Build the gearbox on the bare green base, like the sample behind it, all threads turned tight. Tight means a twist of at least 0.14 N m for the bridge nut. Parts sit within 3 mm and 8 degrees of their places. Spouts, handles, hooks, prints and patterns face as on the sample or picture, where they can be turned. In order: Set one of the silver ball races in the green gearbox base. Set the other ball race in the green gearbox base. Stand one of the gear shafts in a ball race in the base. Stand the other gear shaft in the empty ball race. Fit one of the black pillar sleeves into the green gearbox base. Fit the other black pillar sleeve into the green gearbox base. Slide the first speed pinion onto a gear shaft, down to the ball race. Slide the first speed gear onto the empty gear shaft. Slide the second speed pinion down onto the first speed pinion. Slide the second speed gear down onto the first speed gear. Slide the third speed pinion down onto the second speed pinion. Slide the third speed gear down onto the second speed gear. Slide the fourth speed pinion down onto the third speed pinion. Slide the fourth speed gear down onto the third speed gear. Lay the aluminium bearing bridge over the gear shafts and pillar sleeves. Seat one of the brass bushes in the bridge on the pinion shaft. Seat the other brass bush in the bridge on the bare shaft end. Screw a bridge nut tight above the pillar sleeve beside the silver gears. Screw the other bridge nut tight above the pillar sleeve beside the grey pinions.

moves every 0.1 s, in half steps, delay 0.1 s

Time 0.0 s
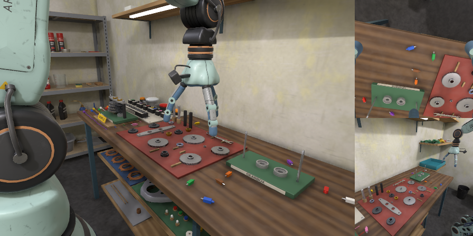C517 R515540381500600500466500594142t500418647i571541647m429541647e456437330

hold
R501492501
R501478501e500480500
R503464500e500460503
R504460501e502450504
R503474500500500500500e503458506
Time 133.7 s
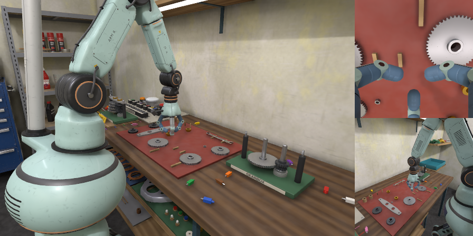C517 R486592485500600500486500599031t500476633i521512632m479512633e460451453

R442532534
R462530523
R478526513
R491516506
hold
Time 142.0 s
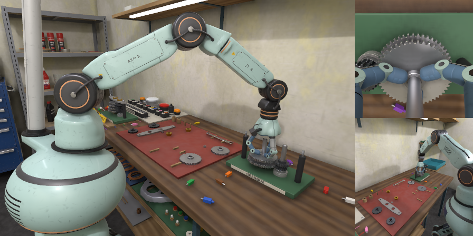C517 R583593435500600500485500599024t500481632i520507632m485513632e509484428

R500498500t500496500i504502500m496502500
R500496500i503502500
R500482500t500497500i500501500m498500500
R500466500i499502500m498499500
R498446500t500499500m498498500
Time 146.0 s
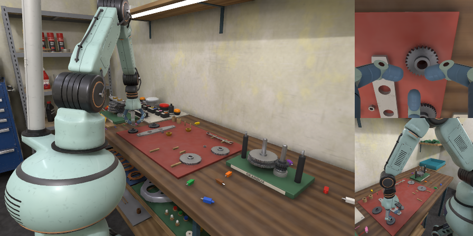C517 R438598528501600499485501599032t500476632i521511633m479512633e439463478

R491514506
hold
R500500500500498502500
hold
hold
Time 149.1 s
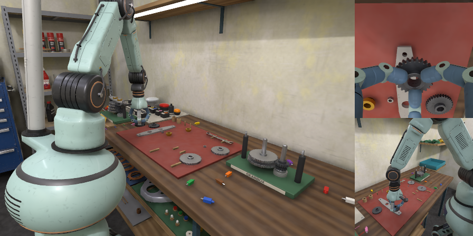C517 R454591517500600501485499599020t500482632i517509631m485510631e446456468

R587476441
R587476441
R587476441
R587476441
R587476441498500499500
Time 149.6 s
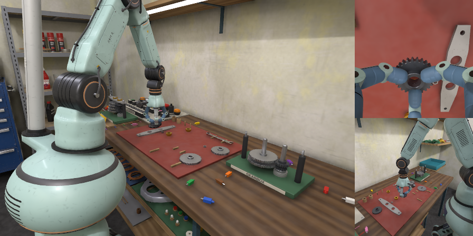C517 R480584499499600501485499599020t500482632i517509631m485510631e454450456

R587476441
R587476441
R587476441
R587476441i468485466m528480467
R587476441
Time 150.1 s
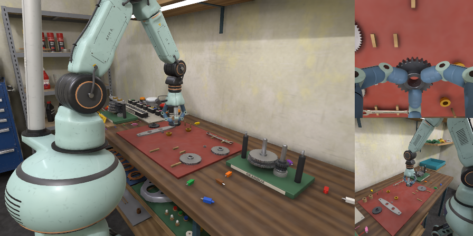C517 R502578484499600501485499599020t500482632i517509631m485510631e461448446

R587476442
R585476441
R587476441
R589476440
R587476441
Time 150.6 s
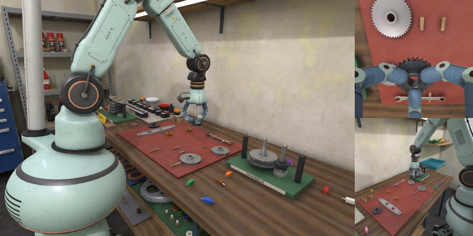C517 R526572468499600501485499599020t500482632i517509631m485510631e468449440

R587476441
R587476441
R587478441
R587484441t500524478m527479467
R587488441
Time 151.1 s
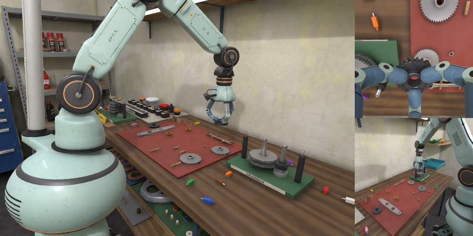C517 R550566452499600501485499599020t500482632i517509631m485510631e480454434

R587494441
R587498441
R589500440
R588498438
R587498441
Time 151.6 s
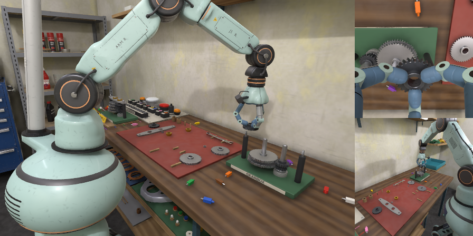C517 R576565433499600500485499599020t500482631i517509631m485510631e495466427

R583500443
R574502450
R562502457
R546504469i467486466m527478467
R530506481
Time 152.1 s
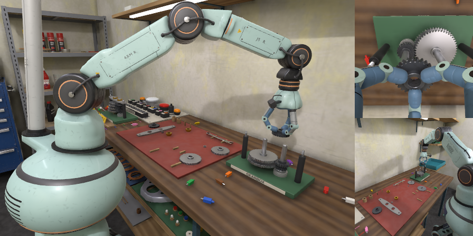C517 R593566422499600500485500599020t500482632i517509631m485510631e508482420

R516504490
hold
hold
hold
R500512500
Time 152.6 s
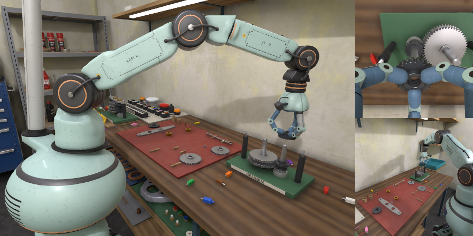C517 R595567421500600500485500599020t500482632i516509631m485510632e510484419

R500526500
R500532500
R498530500
R498524500
R500518500
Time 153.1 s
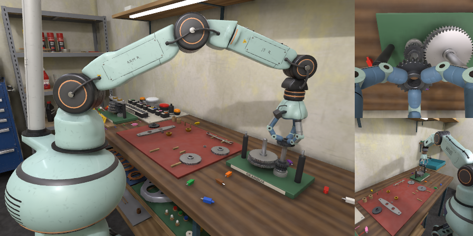C517 R594574421500600500485500599020t500482632i516509631m485510632e511486419

hold
R500502500
hold
hold
R500516500
R500534500
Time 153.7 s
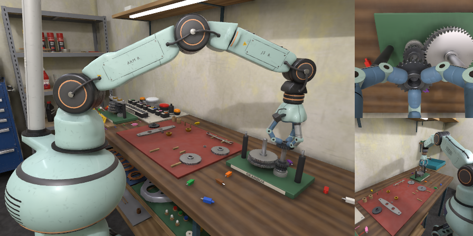C517 R594577421500600500485500599020t500482632i516509631m485510632e511487419

R498548500
R498552500
R498544500
R500530500
R500514500
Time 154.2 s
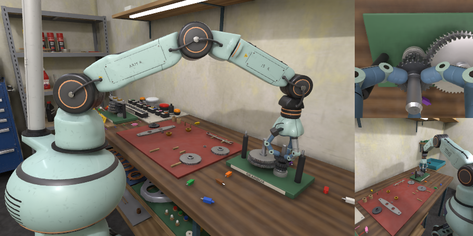C517 R594589421500600500485500599020t500482631i516509631m484510632e514492420

hold
Ri467486467
hold
Rt500519485i473489477m524484477
R500502500t500507495i489496494m509492494
R500500500t500499500i501500500m499500500
Rt500497500i502501500m498501500
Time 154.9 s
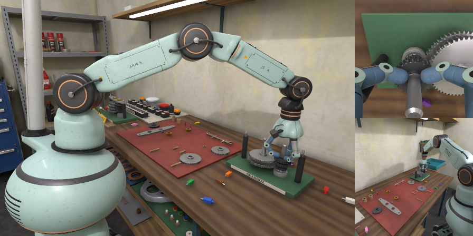C517 R594589421500600500485500599021t500482632i516509631m485510632e514492420

R500498500t500495500i504502500m496503500
Ri503502500
R500496500
R500484500t500498500m499500500
R500468500t500499501i500500501
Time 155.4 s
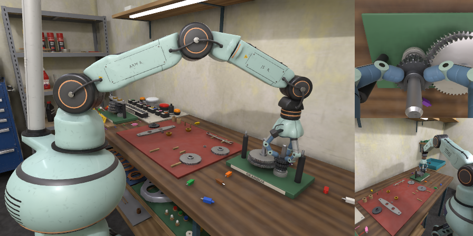C517 R594588421500600500485500599030t500477631i520512632m480512632e513492420

R500448500i500500501m499500501
R496434501
R481428507
R461430515
R434452526
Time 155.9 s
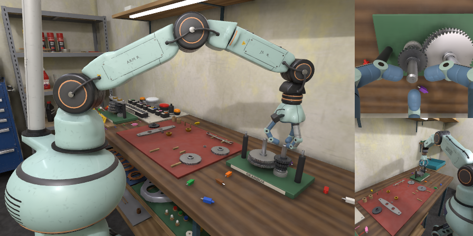C517 R590570423500600500485500599031t500476632i520512633m480512633e507479421

R413480533
R403496535
R403500535
R404506537
R405514535
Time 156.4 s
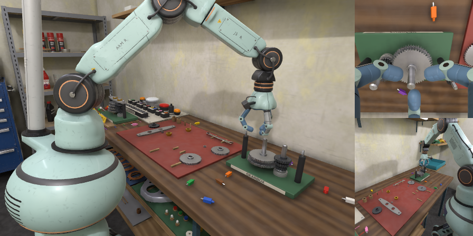C517 R565568432501600500485500599031t500476632i520512633m480512633e489460426

R409526534
R413538533
R417546532
R417552530
R419552529
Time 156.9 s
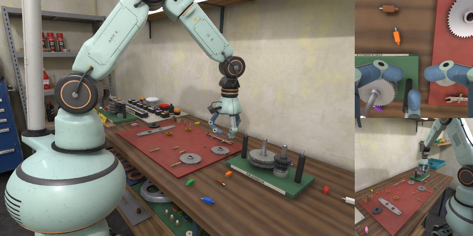C517 R540579441500600500486500599031t500476632i520512633m480512633e479453431

R421552531
R421552531
R422552529
R434548524
R449542518
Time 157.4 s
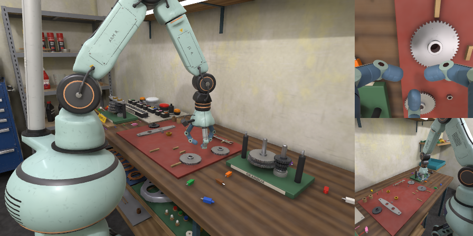C517 R519593448500600500486500599031t500476632i520512633m480512633e477454437

R468536512
R483528508
R493516504
R498506500
hold
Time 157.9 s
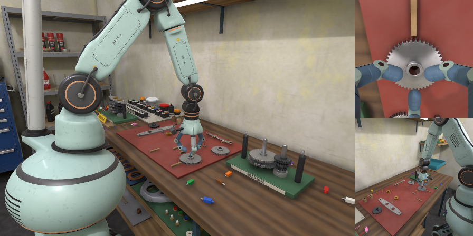C517 R514599450500600500485500599031t500476632i520512633m480512633e480456440

hold
R500512500
R500526500
R500530500
R500528500500498500500
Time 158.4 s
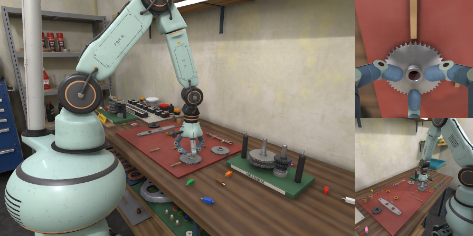C517 R514604450500600500485500599031t500476632i520512633m480512633e483459442

R498516500
hold
hold
Rt500506500i495497500m505497500
Rt500504499i496498498m504497498
Rt500512494i485491490m515491490
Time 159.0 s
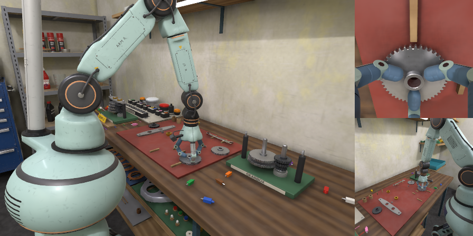C517 R514605450500600500485500599025t500480632i518510632m482511633e484461442

Rt500520486i475486477m525485477
Rt500525480i469483467m531482466
Rt500523482i471484470m529483470
Ri472483470m531484469
Rt500524480i472482468m532483466
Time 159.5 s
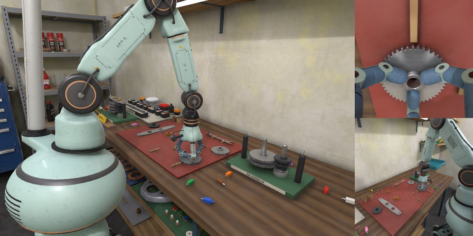C517 R514605450500600500485500599020t500482631i515510631m482509631e484461442

Rt500523481i473482470m531484468
R500498500t500520485i476484475m528486474
R502484500t500517488i479485480m525487479
R506468499t500517487
R516452496t500519484i476484475m528486474
R529440493t500522482i474483471m530485470
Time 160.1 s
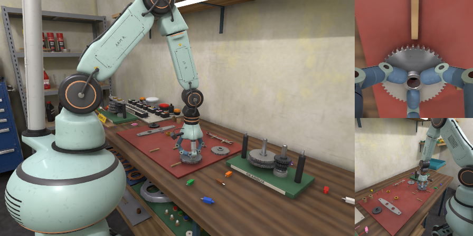C517 R516600450500600500485500599020t500482632i515510631m483509632e481457440

R549432489t500524479i472481467m532484466
R564430485
R572432483
R574434483
R574432484
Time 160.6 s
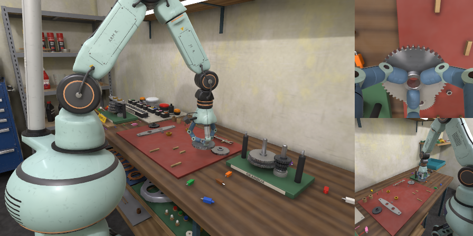C517 R533582446500600500485500599020t500482632i515510631m483509632e477452434

R574432483
R578438482
R582444481
R588460481
R594476480
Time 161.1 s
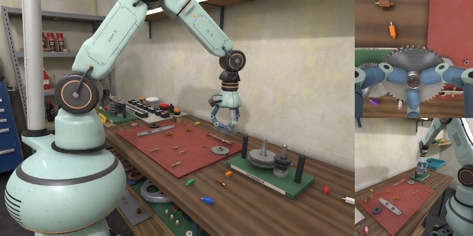C517 R555566441500600500485500599020t500482632i515510631m483509632e483455430

R595490477
R591496478
R580498481
R566500484
R549502490
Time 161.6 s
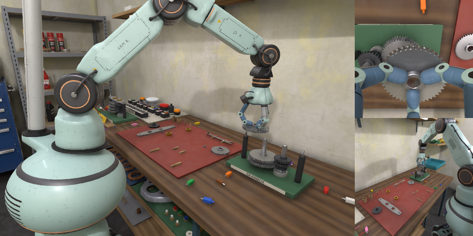C517 R577565436499600500485500599020t500482632i515510631m483509632e498469427

R532504495
R516502496
Rm533485465
hold
R500498500
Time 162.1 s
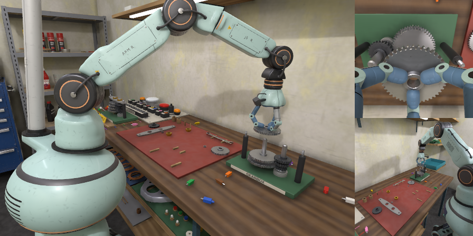C517 R583567435500600500485500599020t500482632i515510631m483509632e501473427

R500500500
R500512500
R498524500
R498528500
R500526500
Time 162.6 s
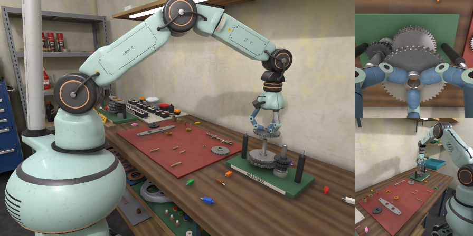C517 R583572435500600500485500599020t500482632i515510631m483509632e502474427

R500520500500500498500
R500516500
R500508500
hold
hold
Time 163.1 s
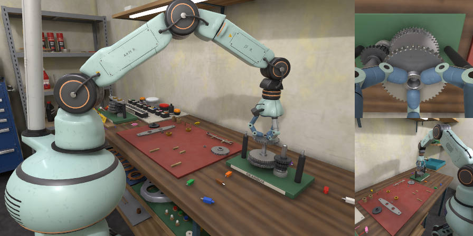C517 R583576435500600500485500599020t500482632i515510631m483509632e503476427

hold
R500514500i472480467m533486465
R500534500
R500548500
R500550500
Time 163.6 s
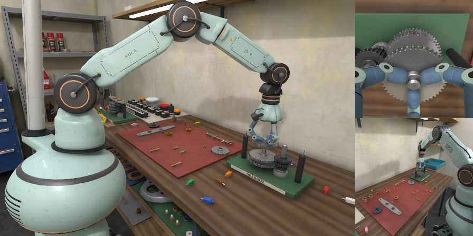C517 R583584435500600500485500599020t500483632i515510631m483509632e505479428

R498540500
R498526500
R500512500
hold
hold
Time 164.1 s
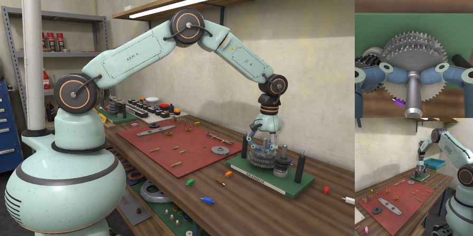C517 R583589435500600500485500599020t500482631i515510632m483509632e507482428

Rt500513490i483487486m520491485
R500500500t500499500i499500500m501500500
Rt500498500i501501500m499501500
R500498500t500496500i503502500m496502500
Rt500496500i503502500m496502500
R500496500
R500482500t500497500i502501500m500501500
R500466500i502500500
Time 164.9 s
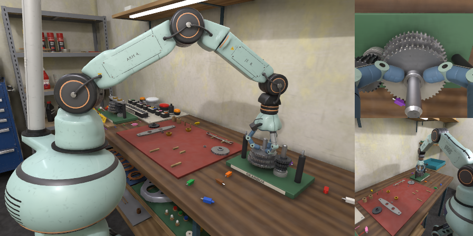C517 R583587435501600500485500599030t500477632i519512632m479512632e506481428

R498446500t500499501
R497432503i502500501m500500501
R481426517
R463432535
R443458556
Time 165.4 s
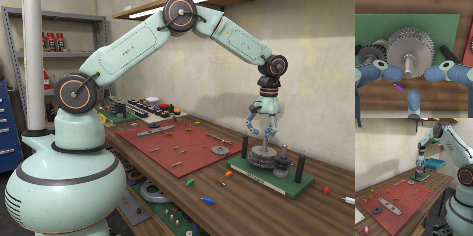C517 R579570439501600500485500599032t500476633i521512633m479512633e499470429

R430484570
R425498575
R423500576
R425504573
R425508575
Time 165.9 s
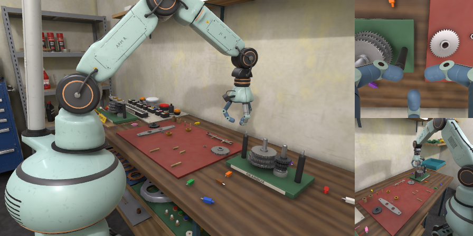C517 R558568459501600500485501599032t500476633i521512633m479512633e486460437

R425512575
R425518575
R427522573
R427522573
R427522573
